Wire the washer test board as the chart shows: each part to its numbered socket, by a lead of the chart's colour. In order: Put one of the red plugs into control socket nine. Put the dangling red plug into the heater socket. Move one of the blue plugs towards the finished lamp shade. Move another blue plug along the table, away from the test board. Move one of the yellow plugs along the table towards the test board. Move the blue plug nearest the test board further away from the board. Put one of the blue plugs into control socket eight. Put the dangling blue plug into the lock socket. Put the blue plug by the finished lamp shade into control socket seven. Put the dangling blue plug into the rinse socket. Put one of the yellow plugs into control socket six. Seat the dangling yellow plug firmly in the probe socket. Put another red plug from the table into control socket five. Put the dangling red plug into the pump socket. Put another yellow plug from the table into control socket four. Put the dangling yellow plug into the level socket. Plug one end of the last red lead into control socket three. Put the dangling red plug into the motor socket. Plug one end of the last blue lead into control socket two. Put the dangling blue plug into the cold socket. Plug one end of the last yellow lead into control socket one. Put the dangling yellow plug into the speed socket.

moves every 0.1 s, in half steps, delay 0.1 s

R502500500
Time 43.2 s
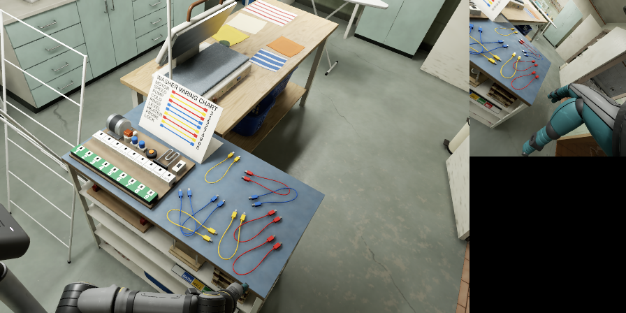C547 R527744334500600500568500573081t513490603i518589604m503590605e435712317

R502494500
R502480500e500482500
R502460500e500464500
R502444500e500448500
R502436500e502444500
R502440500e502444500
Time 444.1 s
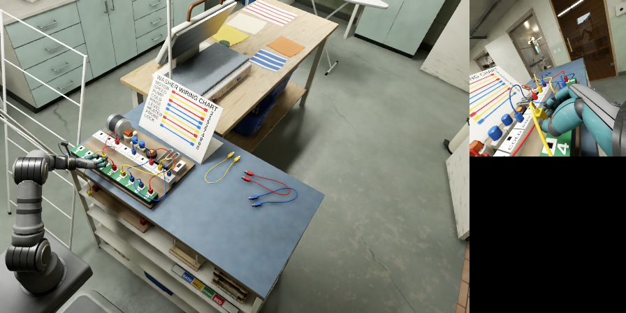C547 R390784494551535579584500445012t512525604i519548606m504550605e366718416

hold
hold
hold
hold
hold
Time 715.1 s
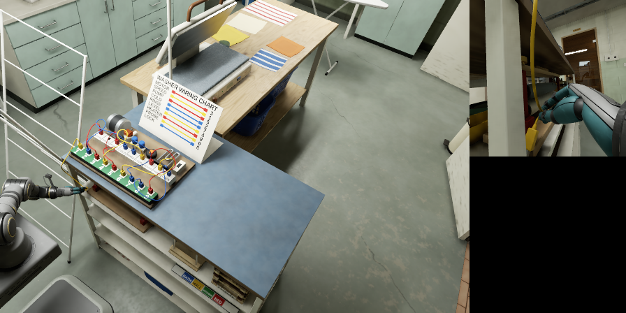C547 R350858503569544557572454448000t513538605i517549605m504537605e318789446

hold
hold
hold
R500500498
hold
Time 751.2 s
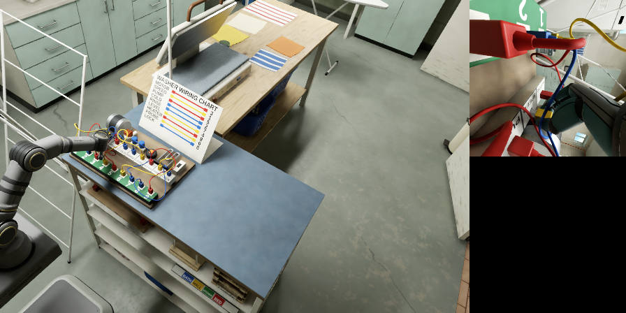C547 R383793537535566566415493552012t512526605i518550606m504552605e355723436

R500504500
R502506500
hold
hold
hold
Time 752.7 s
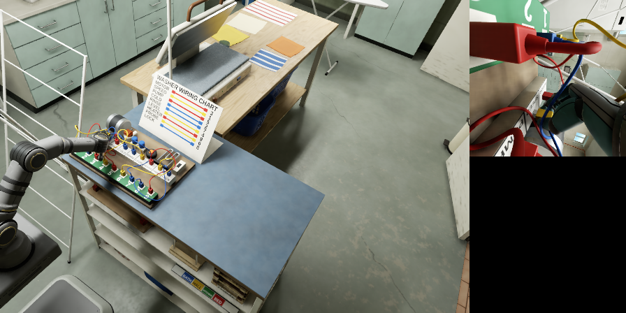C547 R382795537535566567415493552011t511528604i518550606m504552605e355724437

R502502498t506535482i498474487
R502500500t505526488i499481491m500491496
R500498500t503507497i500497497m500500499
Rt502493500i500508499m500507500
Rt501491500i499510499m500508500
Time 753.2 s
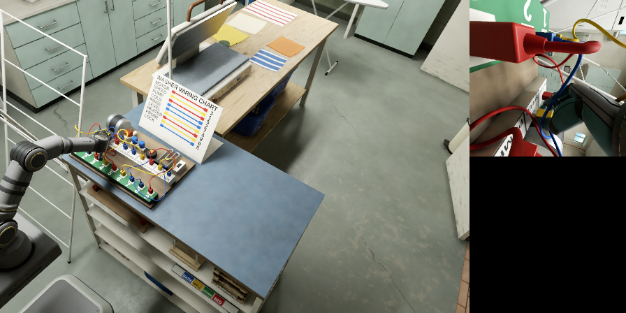C547 R382794537535566566415493552012t512527604i519551606m503553605e355723436

Rt501491500i499509500m500507500
R500496500494500501500t501493500i499504500m500503500
R502492498485502501500t501495500
R500488498480502500500i500499500m500499500
R500488498478502500500
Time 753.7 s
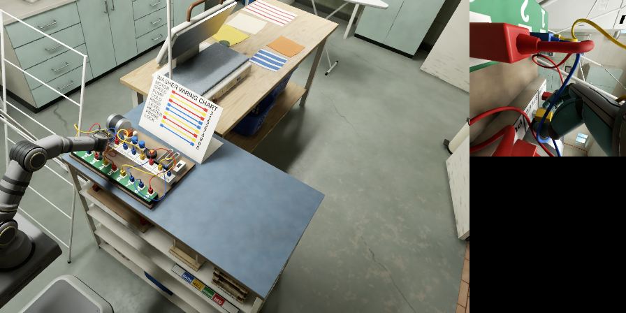C547 R382794537535568564415494552031t513517604i518560605m504561605e354723437

hold
Rt499500501
R502498498t499501501
hold
Rt500505499i500497500m500498500
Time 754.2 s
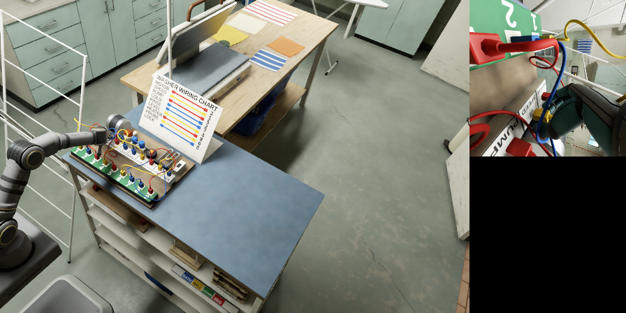C547 R382793537535574557415499553030t513517605i518559605m504560605e352723438

Rt501512497i500493499m500496499
Rt501513497i500492499m500495499
Rt500507499i500496500
Rt500501500i500499500m500498500
Rt499494502i500502501m500500501
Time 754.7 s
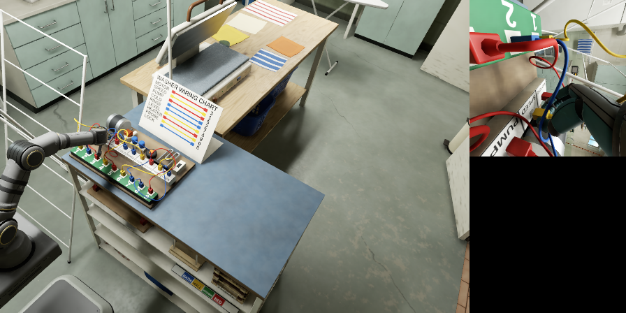C547 R382793537535574557415499553015t513527603i518554605m504555604e352723438

Rt499495501
Rt500501500i500498500m500498500
R500500498t501510498i500493498m500495499
R498498498t502517495i499489496m500493498
Rt501515495i499490496
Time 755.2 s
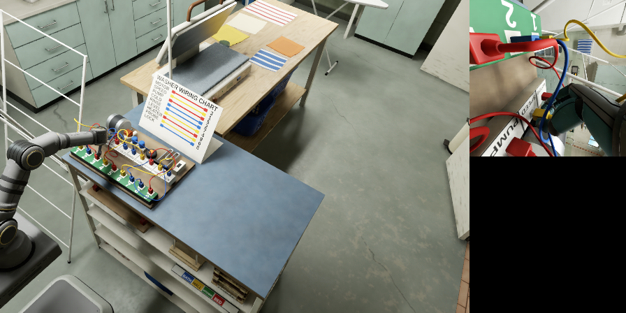C547 R382793537535574557415499553014t513527604i518552605m504553605e352723438

R500498498
R500498498i500491497m500495498
hold
Rt502514495
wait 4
R498498498
hold
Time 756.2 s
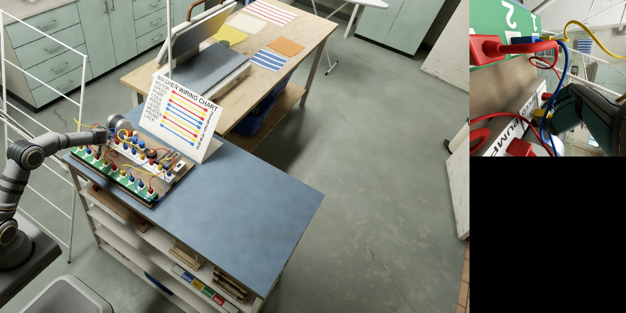C547 R382793537535574557415499553012t513527603i518552604m503553605e352723437

hold
hold
R502496498497500504500
R502496500492500509500
R504496501491500513500
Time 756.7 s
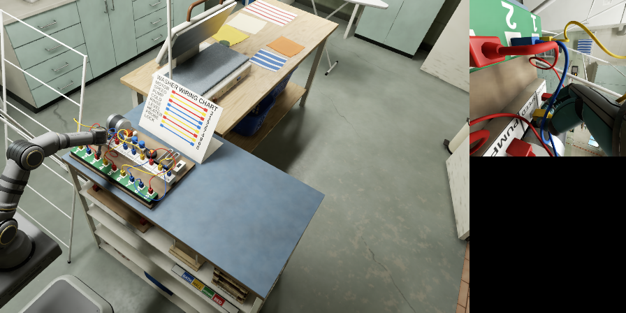C547 R382793537535574557415499553012t513527603i518552605m503553605e352723437

R504496503491500513500
R504496501494500509500
hold
hold
hold
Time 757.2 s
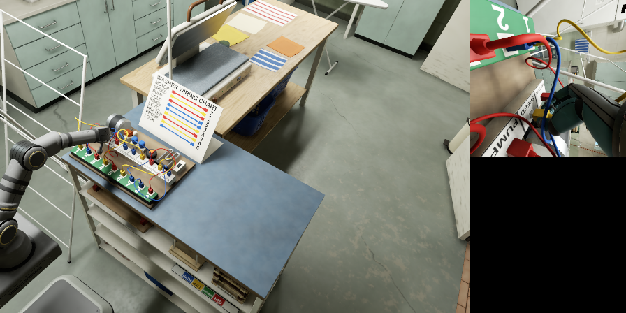C547 R382793537530579553415496553012t513527603i518552605m503553605e353725439

R500498498
hold
hold
R502498498t503523490i499484494m500491497
R504498501t504531484i499479490m501488495
R504502499t504532484i499478490m501488495
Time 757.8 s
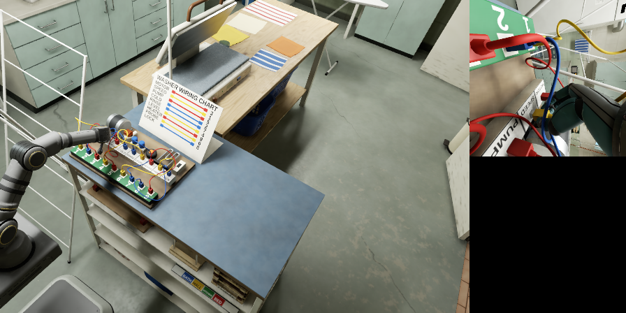C547 R382793537530579553415496553011t513528603i517551605m503552605e353725439

R504508499m501488495
R505512497t504532483i499478490m500487495
R505516497i499477490
R507516497
R507518497
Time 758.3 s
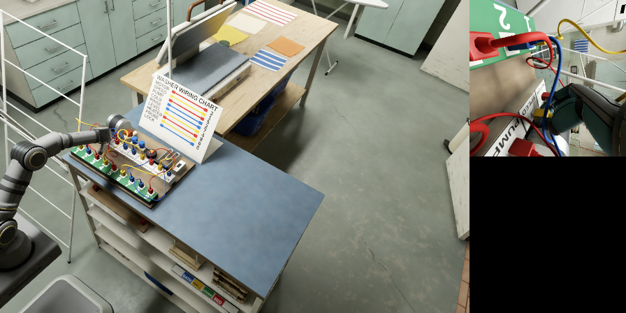C547 R382793537530579554415496553010t512529603i519551605m503552605e353726439

Rt505533483i498476489m501485494
hold
hold
hold
R510514500
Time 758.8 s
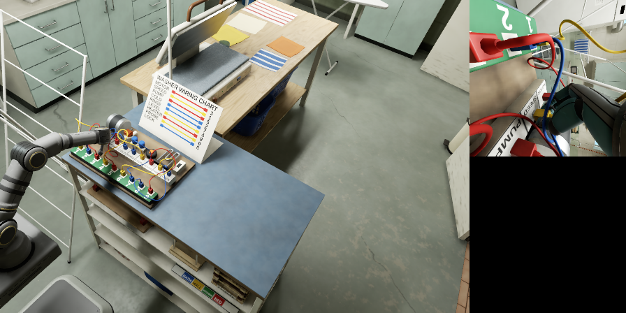C547 R382794537530579554415496553010t512529603i516552605m503552606e353726439

R512516502t506533482i500475488
R512520502
R512524502
R510528500
R510530500
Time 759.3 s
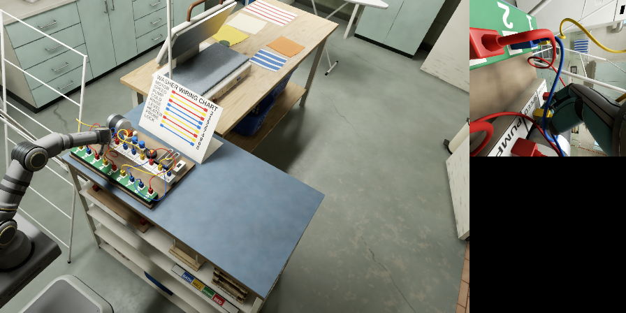C547 R383795537529579554415495553010t512529603i517552605m503552606e354727440

R508524500
hold
R510522500
hold
R508516500
R506510499
R502504500
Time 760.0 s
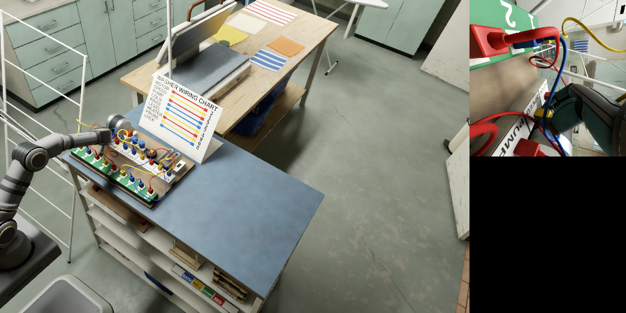C547 R383795537529579554415495553010t511529603i517552605m502552606e354727440

R500498500
R500498500
R500498498
hold
hold
hold
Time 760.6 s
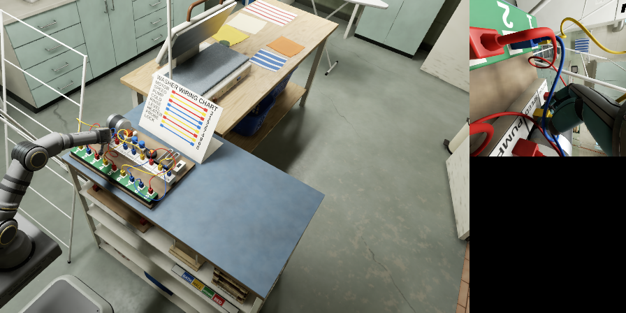C547 R383795537530580553416496553010t512529604i518551605m503552606e353727440

R504506499
R506514499
R508522500
R510528500
hold
R508526502
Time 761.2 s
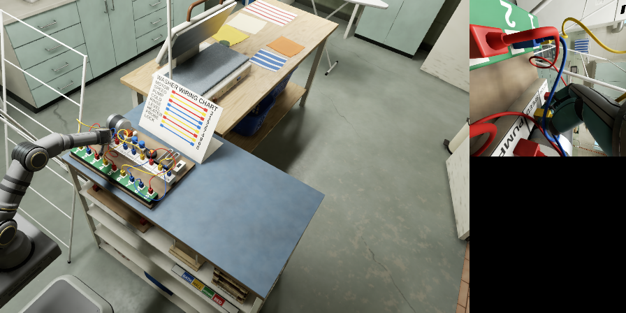C547 R383795537530579554415495553010t511529603i518551605m502552606e354727440

R510526500
R512524500
R508518500
R504510499
R502502500
R500496500
R500496500
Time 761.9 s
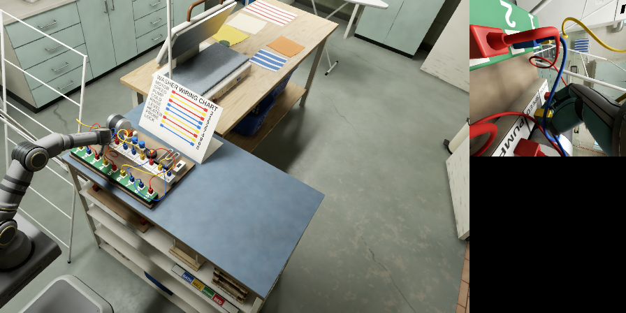C547 R383795537530579554415496553010t511529603i518552605m502552606e354727440

hold
hold
R500496498
Rt504528487i499479491m501487494
Rt503525489i499481492m501488494
R500494500500500500500
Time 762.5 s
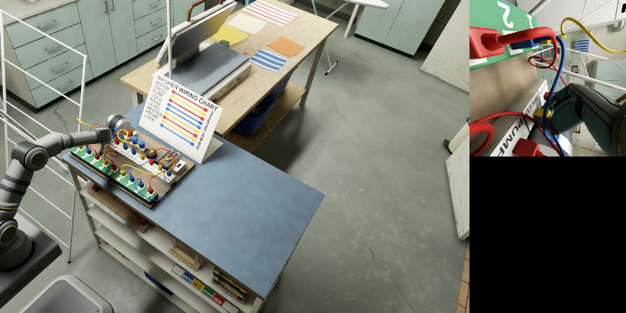C547 R383795537530580553415496553010t512528604i516551605m502552606e353727440

Rt504529487i500478491m502487494
R500498498t503527488i496480492m502489495
Rt503530485i496477490m501489494
Rt502526489i501480492m501490495
hold
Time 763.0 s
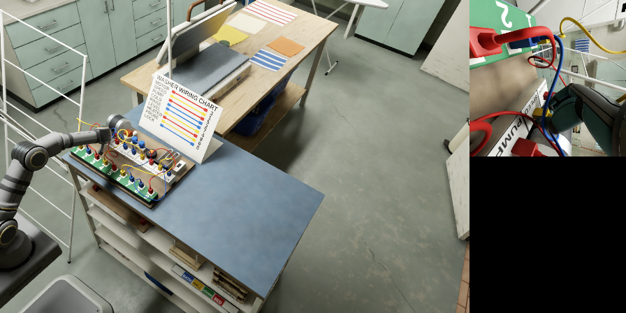C547 R383794537530580553416496554009t514529604i518552606m503549605e353727440

Rt502529486i495478490m501490495
Rt503533483i491478490m501489495
Rt503536480i491476488m501488494
Ri495473487
hold
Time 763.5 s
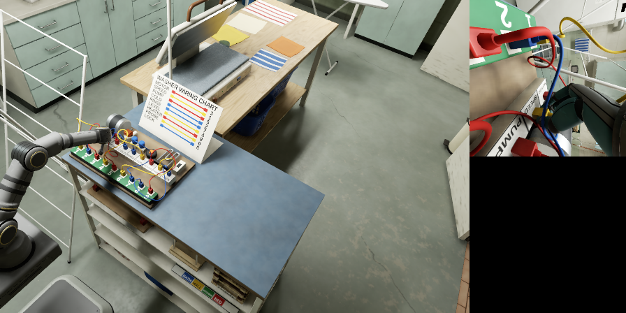C547 R383794537530580553416496554008t514529604i519552606m504548606e353727440

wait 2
Rt503532483i497475488m500489494
Rt501516493i498488494m499498497
Rt499496499i499503498m499509499
Rt499489500i500509499m499510499
Rt498488501i499509500m500512501
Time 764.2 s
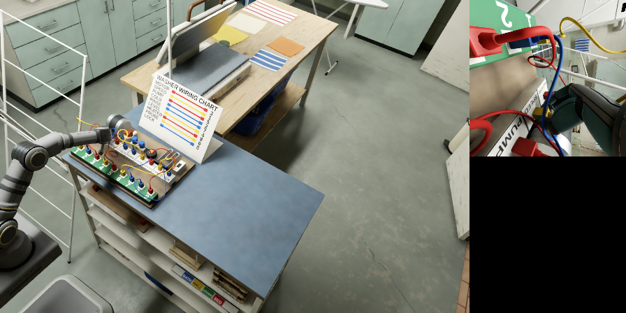C547 R383794537530580553416496554014t514527604i519554605m503553605e353727440

Rt499489501m500508501
Rt499492500i499502500m500503500
hold
Ri500499500m500499500
Rt500499500
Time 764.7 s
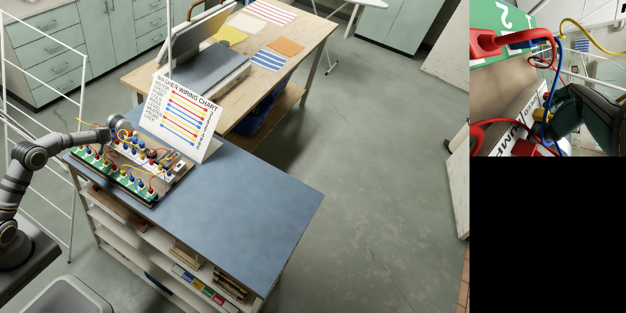C547 R383794537530580553416496553035t512514604i518561605m503561605e353727440

Rt500501500
hold
R499494496t501502501
R494486489t501502501
R490476480t501502501
R483464470t500502500
R481456464
R480446457
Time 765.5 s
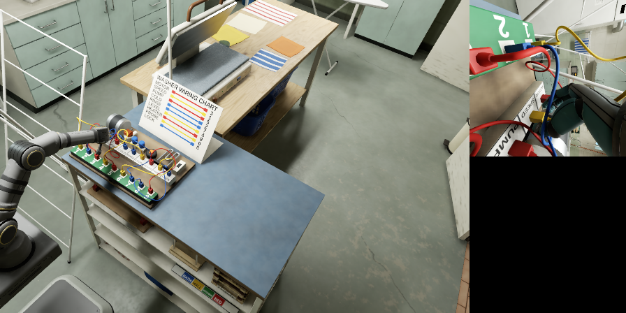C547 R381791535530580553416496553031t513517605i518561605m503561605e352723437

R485434454
R491422451
R497414451
R506410450
R508416457
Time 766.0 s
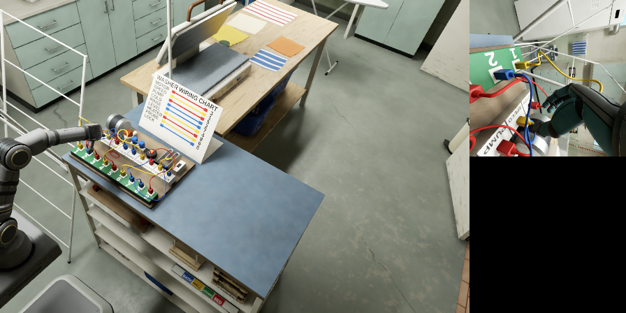C547 R378778526530579553416496553030t513518605i518561605m503561605e347712428

R511428463
R509446475
R507464483
R504478491
hold
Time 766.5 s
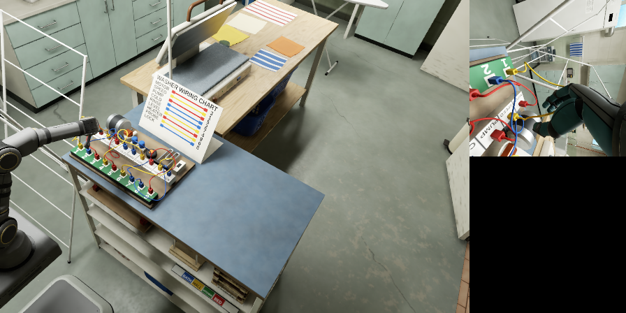C547 R379765519530579553416496553030t513518605i518561605m503561605e345707420

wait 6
R502500500m500499500
hold
hold
hold
R493498482
R484498466
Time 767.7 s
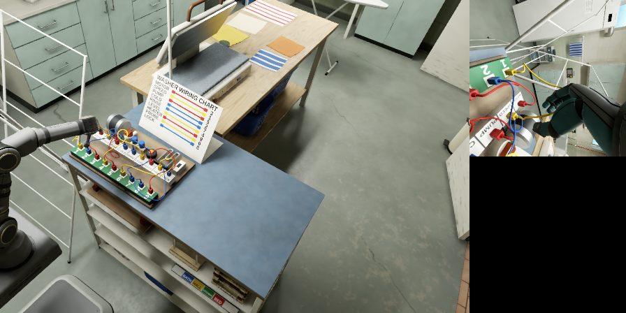C547 R380763519530580553416496553030t513518605i518561605m503560605e345707420

R474496448
R469496441
R471498441
R475498450
R484500466m500501500
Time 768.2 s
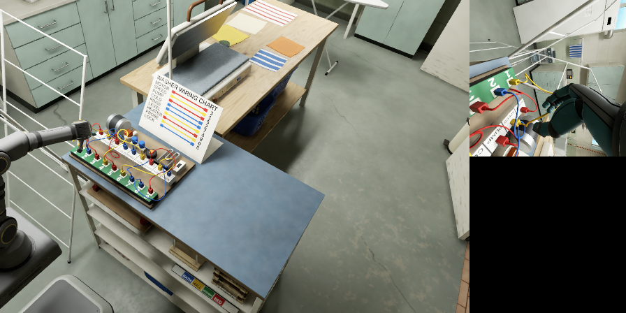C547 R375763510530579553416496553030t513518605i518561605m503560605e342702411

R491498482
hold
hold
hold
hold
R507484493t500495500i500505500m500505500
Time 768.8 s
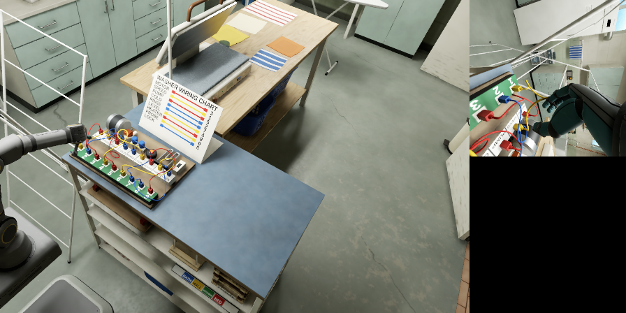C547 R372763505530580553416496553030t513518605i518561605m503561605e341700407

R515468485t500493500i500507500m500507500
R524448470
R529438457
R532432439
R533430423
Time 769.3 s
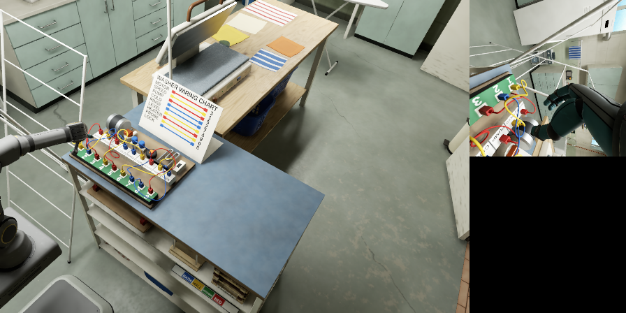C547 R375756502530580553416496553043t513512605i518567605m503568605e341699403

R537430407
R538432399
R538434399
R537440405
R530448420
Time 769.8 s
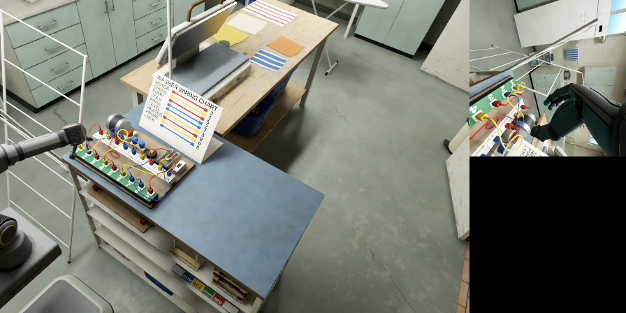C547 R382742484530579553416496553044t513511605i518567605m503568605e339697390

R524460438
R516472458
R511484474
R507490487
hold
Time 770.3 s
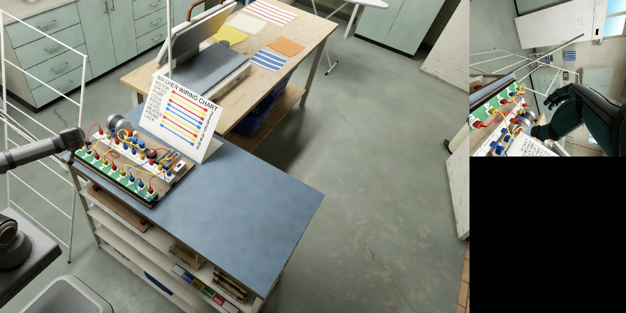C547 R386734471530579553416496553044t513511605i518567605m503568605e337698384

R502498498
hold
hold
hold
hold
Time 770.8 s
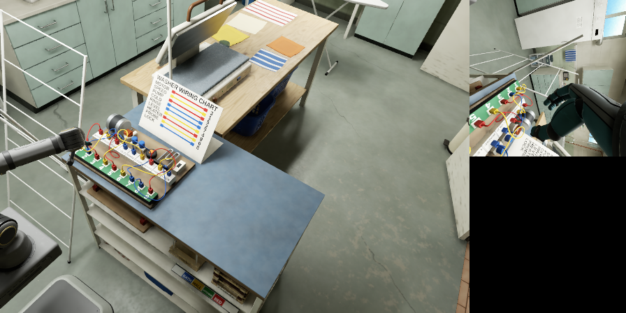C547 R386734470530580553416496553044t513511605i518567605m503568605e337698383

hold
hold
hold
hold
hold
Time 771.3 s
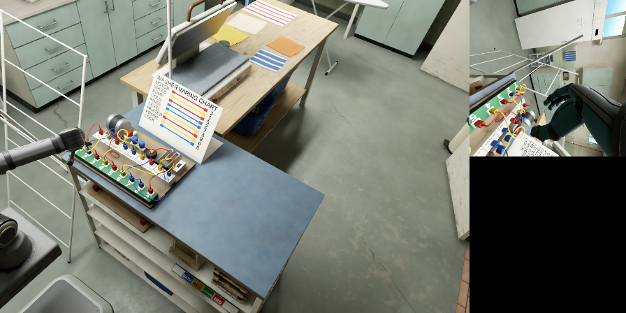C547 R386734471530580553416496553044t513511605i518567605m503568605e337698383

done
